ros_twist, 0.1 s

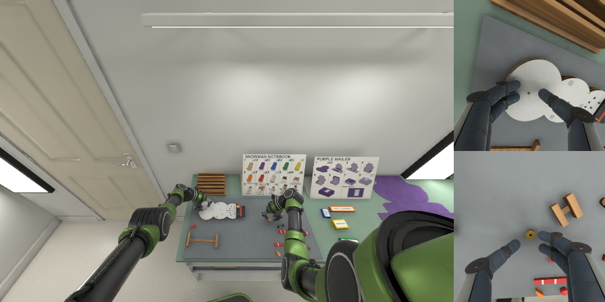R 471 -367 916, 0 0 -100, -21 -98 0, 28, tips 0 -23 146, 12 22 147, -12 22 147. L 628 13 909, 1 -21 -98, 2 -98 21, 28, tips 0 23 145, 12 -22 146, -12 -22 147. Base. Camera 115 -19 1849, 72 -16 -68, -21 -98 0

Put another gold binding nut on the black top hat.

right_twist: {linear: {x: 0.002, y: 0.007, z: -0.055}, angular: {x: 0.00, y: 0.00, z: 0.00}}
right_gripper: {position: 0.028}
right_thumb: {thumb_x: 0.000, thumb_y: 0.000, thumb_z: 0.000}
right_index: {index_x: 0.000, index_y: 0.000, index_z: 0.000}
right_middle: {middle_x: 0.000, middle_y: 0.000, middle_z: 0.000}
left_twist: {linear: {x: 0.000, y: 0.000, z: 0.000}, angular: {x: 0.00, y: 0.00, z: 0.00}}
left_gripper: {position: 0.032}
left_thumb: {thumb_x: 0.000, thumb_y: 0.000, thumb_z: 0.000}
left_index: {index_x: 0.000, index_y: 0.000, index_z: 0.000}
left_middle: {middle_x: 0.000, middle_y: 0.000, middle_z: 0.000}
cmd_vel: {linear: {x: 0.000, y: 0.000}, angular: {z: 0.00}}
